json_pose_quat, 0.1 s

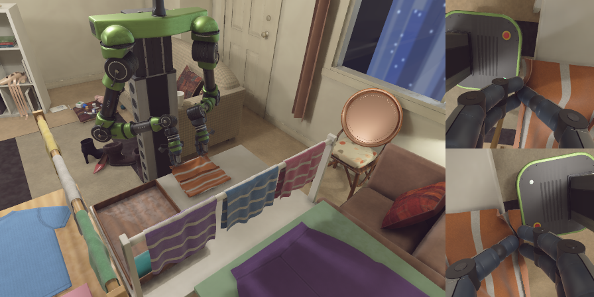R 257 -81 40, -6 0 -100, -100 8 6, 0, tips 0 -10 145, 12 6 147, -12 6 147. L 257 84 41, -5 0 -100, 100 0 -5, 0, tips 0 6 146, 12 -4 148, -12 -5 147. Base. Camera 1305 -609 1004, -63 50 -59, 60 80 5
{"right": {"position": [0.257, -0.081, 0.040], "rotation": [0.019, 0.677, -0.735, -0.020], "gripper": 0.000, "thumb": [0.000, -0.010, 0.145], "index": [0.012, 0.006, 0.147], "middle": [-0.012, 0.006, 0.147]}, "left": {"position": [0.257, 0.084, 0.041], "rotation": [0.017, -0.707, -0.706, 0.018], "gripper": 0.000, "thumb": [0.000, 0.006, 0.146], "index": [0.012, -0.004, 0.148], "middle": [-0.012, -0.005, 0.147]}, "base": [0.000, 0.000, 0.000]}

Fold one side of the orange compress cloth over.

{"right": {"position": [0.259, -0.082, 0.039], "rotation": [0.021, 0.676, -0.736, -0.020], "gripper": 0.001, "thumb": [0.000, 0.012, 0.134], "index": [0.012, -0.012, 0.138], "middle": [-0.012, -0.012, 0.139]}, "left": {"position": [0.259, 0.085, 0.040], "rotation": [0.017, -0.707, -0.706, 0.017], "thumb": [0.000, -0.018, 0.133], "index": [0.012, 0.017, 0.137], "middle": [-0.012, 0.013, 0.137]}, "base": [-0.023, 0.000, 0.000]}
